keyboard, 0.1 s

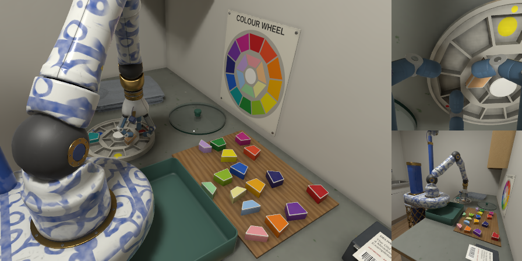R -188 544 772, 0 100 1, -91 0 41, 39, tips 0 -28 133, 24 13 133, -24 13 133. Base. Camera 614, 2 56 83, 100 -3 0

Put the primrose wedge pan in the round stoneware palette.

> d24 r4 s16 e2
